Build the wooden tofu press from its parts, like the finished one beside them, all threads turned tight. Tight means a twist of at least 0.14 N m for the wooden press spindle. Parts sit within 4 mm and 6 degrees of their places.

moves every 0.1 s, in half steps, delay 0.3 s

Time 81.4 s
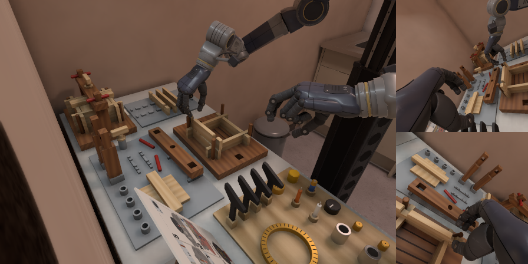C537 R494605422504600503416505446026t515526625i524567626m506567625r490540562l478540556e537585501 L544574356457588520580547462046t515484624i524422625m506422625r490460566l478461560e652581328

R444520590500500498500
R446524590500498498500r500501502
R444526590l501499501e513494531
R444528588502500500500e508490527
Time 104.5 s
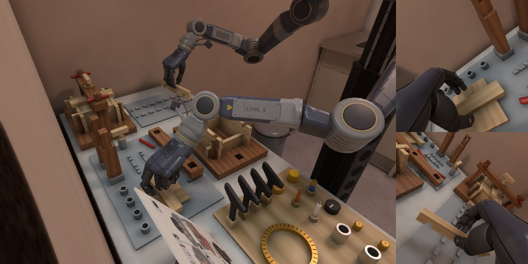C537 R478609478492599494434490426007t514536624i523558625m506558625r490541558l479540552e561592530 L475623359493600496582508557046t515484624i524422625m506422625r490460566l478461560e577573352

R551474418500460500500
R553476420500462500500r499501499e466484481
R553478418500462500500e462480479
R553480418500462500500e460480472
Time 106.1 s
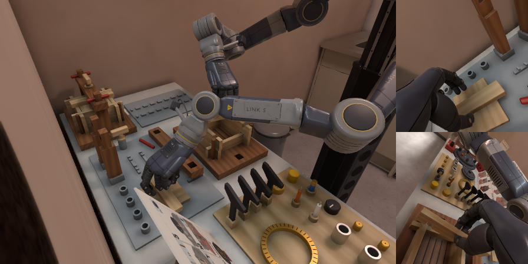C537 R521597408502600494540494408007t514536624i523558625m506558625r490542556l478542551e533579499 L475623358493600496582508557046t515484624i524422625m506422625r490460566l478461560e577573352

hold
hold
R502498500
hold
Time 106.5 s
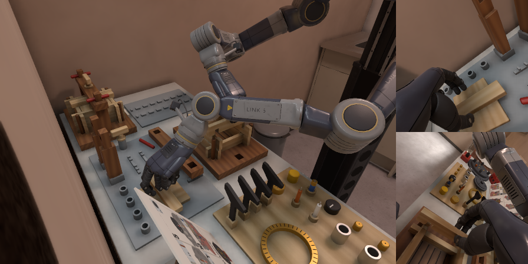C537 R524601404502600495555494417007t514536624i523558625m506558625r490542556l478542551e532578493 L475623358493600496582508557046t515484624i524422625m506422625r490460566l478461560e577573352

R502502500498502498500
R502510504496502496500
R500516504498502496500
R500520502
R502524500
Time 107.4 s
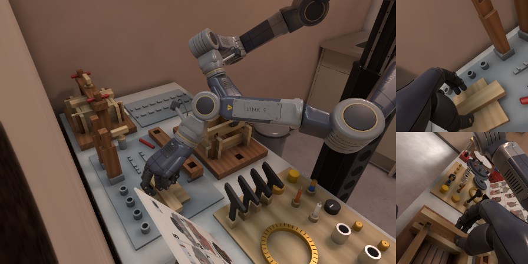C537 R524606404505600493553492416007t514536624i523558625m506558625r490542556l478542551e534582494 L475623358493600496582508557046t515484624i524422625m506422625r490460566l478461560e577573352

R500518500
R502510498
hold
hold
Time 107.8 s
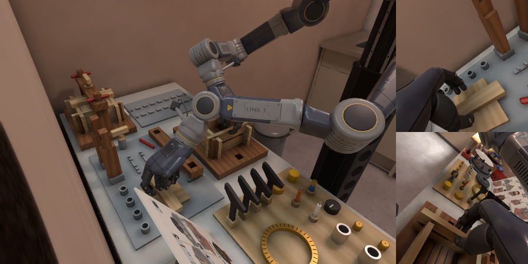C537 R524612404505600494553492416007t514536624i523558625m506558625r490542556l478542551e535584494 L475623358493600496582508557046t515484624i524422625m506422625r490460566l478461560e577573352

R502502502 L502500500
hold
Rt501510497i499495498m500495498 L502506502498498500500t500495500i500505500m500505500
R502500500t500499500i500499500m500499500 L502518504
Rt500499500i500501500m500501500 L502524504498498502500t500495500i500505500m500505500
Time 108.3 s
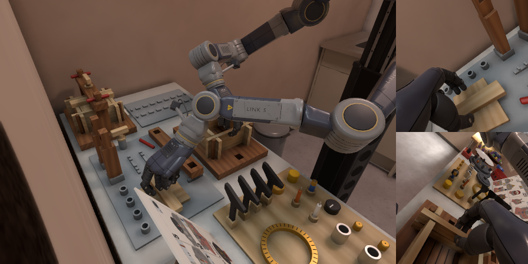C537 R524613404505600493553492416007t515536624i523558625m506558625r490542556l478542551e536584494 L475623358493600496582508557046t515484624i524422625m506422625r490460566l478461560e577573352

Rt500498500i500503500m500503500 L502522502t500496500i500505500m500505500
R502490502500502500500t500497500i500504500m500504500 L502516500t500496500i500505500m500505500
R502474504498506500500t500492500i500508500m500508500r500499502l500499501 L502508500t500496500i500505500m500505500
R489462513498510500500t500491500i500508500m500508500r500499504l500498504 Lt500496500i500505500m500505500
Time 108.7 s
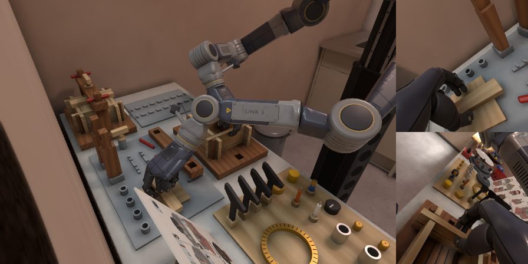C537 R524613404505600493553492416010t514534624i524559625m506559625r490542556l478542551e536584494 L475627359493600495581509558037t515479624i524427625m506427625r490460566l478461560e576575354

R469460531496518500500l500499503 Lt500495500i500505500m500502500
R454458548496524500500t501497500r500499506l501499505 Lt500495500i499500500m500500499
R442458561496524500500e500486546 Lt501490498i499505499m500505498r500500499l501500499
R436456567496524500500r500499504l501499504 Lt502480494i498511497m500511496r500500497l501500497
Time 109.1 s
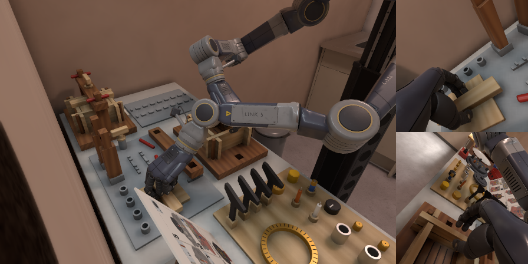C537 R522609405505600492550491414025t514527624i523567625m506567625r490541558l478540553e535583496 L475629359493600494581509558028t515476624i524433626m506433626r490460566l478461560e576575354

R434458569496526500500r500500502l500500502 Lt503472490i498516495m499515495
R434458567496524500500 L502492500500502500500r500500497l501500497
R434460567496524500500r500500501l500500501 L504474500500506500500t503472490i498516495m499515495r500500497l501499497
R434462569496524500500e499476532 L507454507500516500500r500500497
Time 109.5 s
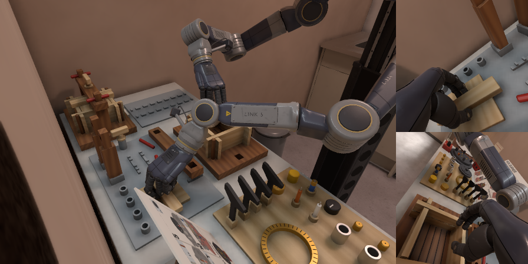C537 R510600417503599488533488406030t515524624i523569625m506569625r490540564l479539558e536581506 L475629359493600494581509558025t514474624i524434626m506433625r490460565l479461558e576575354

R436462569498524500500e497472532 L517442517500528500500r500500497l500500498
R436460569498524502500e496472526 L525440530500534500500m500514494r500500497l500500498e521490462
R434462569496524502500e496474522 L533444539500536500500e523492464
R434464569496526500500e496472518 L536450545500538500500e523496472
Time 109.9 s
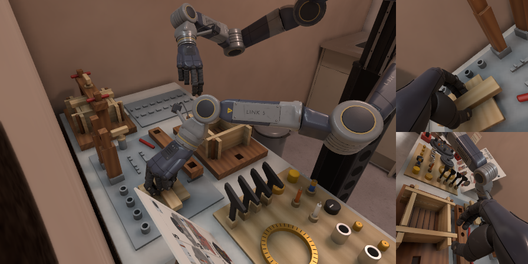C537 R495591432501599484515484402030t515524624i523569625m506569625r490540566l478539560e537578513 L475624360493600495585509553024t514474624i523435626m506435626r491460561l480460555e577575352

R436466567496526500500e495472516 L540458552500538500500i498515495r499499498l500499499e520498476
R445472557496524500500e497476514 L540462554500538500500
R458482545496524500500 L542462554500538500500
R474490528498520502500 L542464554502538498500r500499499l500499499
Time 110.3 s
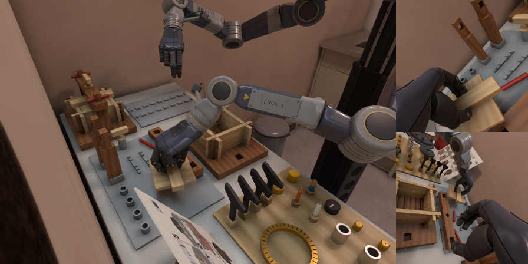C537 R478582449498598481493481402030t515524624i523569625m506569625r490540566l478539560e536570520 L482611369491600497597509524024t514474624i523435626m506435625r491460558l479460553e584573342

L543468556502536498500
L543470556500536500500
R504498498 L543474556500538500500r500498499
L543476556502538500500e503492492
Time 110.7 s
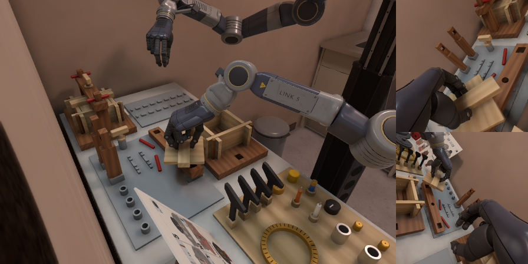C537 R469579458495598479478479405030t515524624i523569625m506569625r490540566l478539560e537569522 L491604382491600500600509496024t514474624i523435626m506435625r490459557l478459551e587573339

R502498498500500500500 L545478558502538500500
L545482560500536498500
L545486560500536498500
R504498500 L545492560500538500500
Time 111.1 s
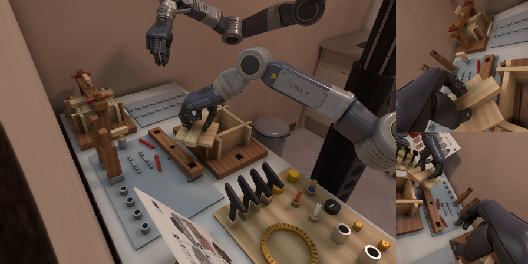C537 R469579458495598479478479405030t515524624i523569625m506569625r490540566l478539560e536569522 L500598394491600502594509468024t514474624i523435626m506435625r490457556l478459551e589572337

L545500560500538500500
L542512554500538500500e497508508
L536526545502538500500e499512508
L525532530502536498500
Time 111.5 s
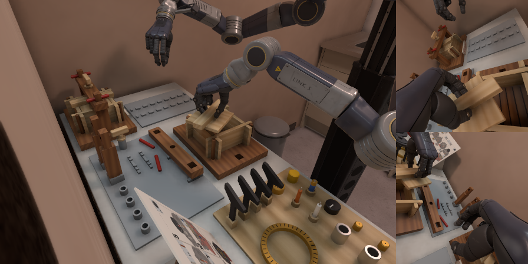C537 R469579458495598479478479405030t515524624i523569625m506569625r490540566l478539560e536569522 L509596406492600504583509446024t514474624i523435626m506435625r490457556l478459551e588572338

L513530515500536500500
L506522505500528500500
L504510500502514500500
hold
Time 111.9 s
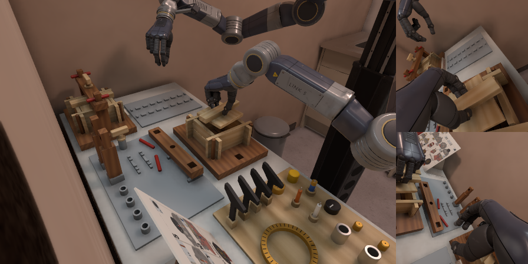C537 R469579458495598479478479405030t515524624i523569625m506569625r490540566l478539560e536569522 L516602417494600506562509422024t514474624i523435626m506435625r490457556l478459551e587576341

L502496498
hold
hold
L498498500498498500500
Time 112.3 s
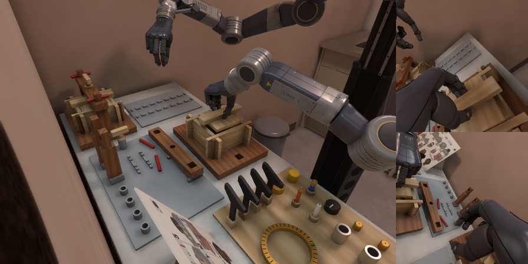C537 R469579458495598479478479405030t515524624i523569625m506569625r490540566l478539560e536569522 L516604417495600508554509416024t514474624i523435626m506435625r490457556l478459551e587577341

L494498499496498502500
L496502500
L500506500
L504514500
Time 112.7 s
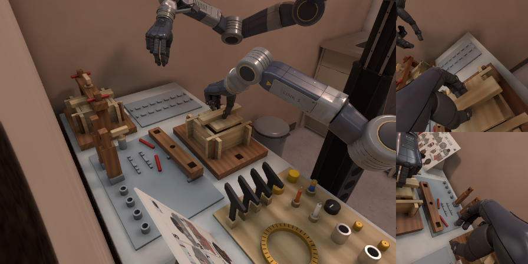C537 R469579458495598479478479405030t515524624i523569625m506569625r490540566l478539560e536569522 L516604417495600507555508417024t514474624i523435626m506435625r490457556l478459551e587576342

L504520498
L504518498
L504510498
L502504500
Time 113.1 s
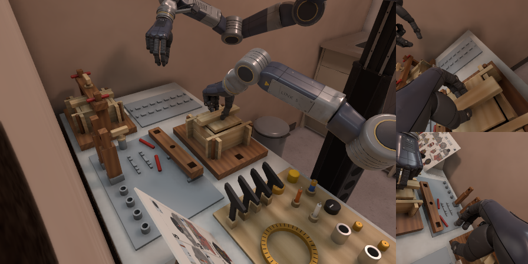C537 R469579458495598479478479405030t515524624i523569625m506569625r490540566l478539560e536569522 L515606417494600506555508417024t514474624i523435626m506435625r490457556l478459551e587577342

hold
hold
Ri500501500
Rt500496501i500506502m500496498
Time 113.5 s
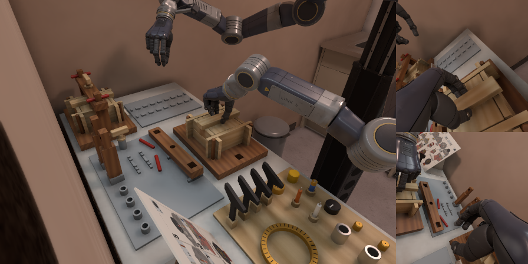C537 R469579458495598479478479405030t515524624i523569625m506569625r490540566l478539560e536569522 L515609417494600506555508417024t514474624i523435626m506435625r490457556l478459551e588578342

Rt500486502i498518503m499484487
Rt500474500i495528500m499478470
Rt500470498i493527497m500481460
Rt500478497i494518496m501492467
Rm501498485
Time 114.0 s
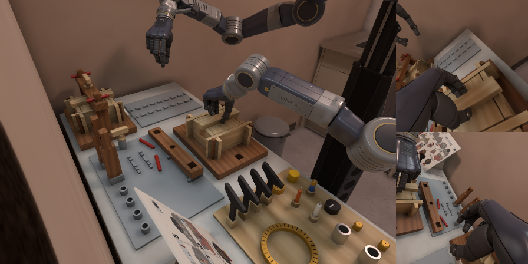C537 R469579458495598479478479405045t515510626i521588628m505552609r490540566l478539560e536569522 L515609417494600506555508417024t514474624i523435625m506435625r490457556l478459551e588578342

Rm501499494
Rm500500496
R502498496500502500500t500508501i499496501m500500497 Lt502478493i499511497m499510496
R497500486502516498500t500516501i499488501 L502498498t501492498i500504499m500504499
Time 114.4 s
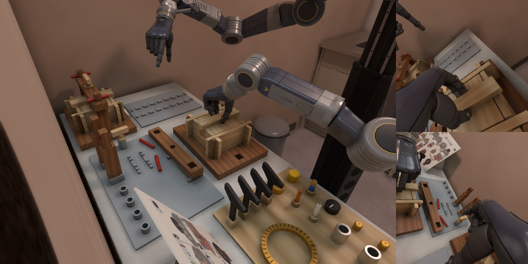C537 R469579458495598479478479405071t515488623i516605624m506543577r490540566l478539560e536569522 L515609417494600506555508417024t514474624i523435625m506435625r490457556l478459551e588578342

R490502473504528496500t500515501i500488501 Lt500501500i500499500m500499500
R482502456506534497500t500512500i500490500 L502498498t500502500i500498500m500498500
R475504442506536497500t500512500i500490500 L504494498t500502500i499497500m500497500
R472504433504536496500t500506500i500490500 L504480498500498502500t500503500i500496500m500496500
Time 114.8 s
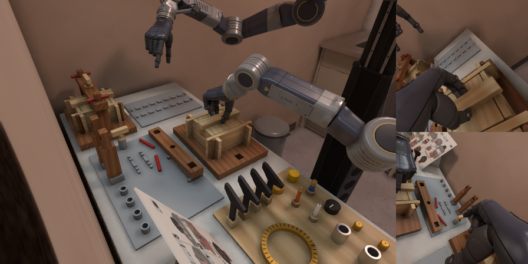C537 R468579456494598481471480407054t515500625i515595626m506543574r490540566l478539560e536569522 L515609417494600506555508417026t514475624i524435626m506434625r490457556l478459551e588578342

R470506429504536496500t500505500i500491500e473478460 L507464493502496502500t500510500i500489500m500489500r500502504l500500503e501484488
R468506427506536497500t500503500i500497500e472472453 L520454478508492505500t501513500i500485500m500486500l500501503e522492474
R468506427506536499500i500496500e471472443 L536450459511488509500t501509500i500489500r500502506l501502506
R468506425504536498500t500503500e473472435 L549446442513486511500r500500504l500501503
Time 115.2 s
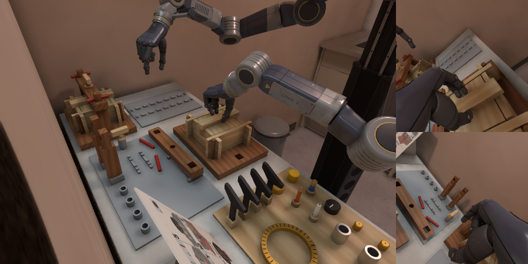C537 R461581442494599487443486419035t515512625i515581626m506543574r490540566l478539560e532566515 L515605417493600506556509418038t514481625i523428626m506428626r490458557l478459552e588576341

R468506427504536496500i500495499 L556444433513486511500r500500504l500500503
R470508433506536497500t501512499i501487498m500500497r500500498l501500498 L558446429513486511500l500500502
R473510439506536497500t500501500i500501500m500501500r501500500l501500500 L558448429513486511500r500500502
R480508454504536496500m500500501r500500501 L560448429513486511500r500500502l500500501
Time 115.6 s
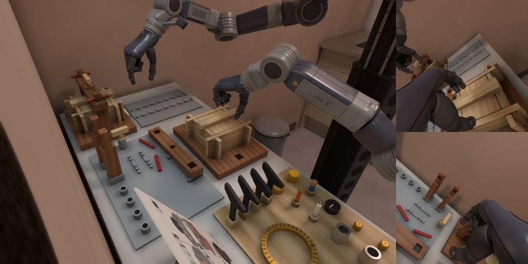C537 R453582426494600493423491437029t515516625i515576626m506543574r490540566l478539560e526560501 L524593405484598514563521425057t515490625i523417626m506417626r490459563l478460557e602579332

R486508471504534498500r500500501l500500501 L560450429513486511500l500500501e589520490
R493504487502522500500 L560452431513486509500r500501501
L558456435513486509500
L547468448511488511500l501501501
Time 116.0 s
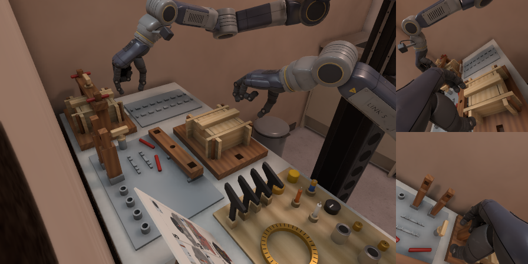C537 R448585415496600498409496459028t515517625i515577626m506543574r490540566l479539560e523554486 L537582389473594522568534435058t515490625i523417626m506417626r490459566l478460559e623585329

L533480463511488511500
L518490479508492505500
hold
hold
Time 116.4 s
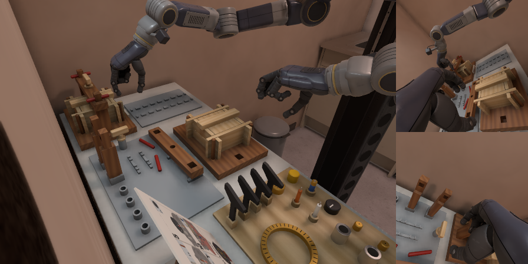C537 R448585415496600499408495462029t515517625i515577626m506543574r490540566l479539560e523554485 L546575378464589526570545445058t515490625i523417626m506417626r490460566l479461560e635590331

hold
hold
hold
R504498504
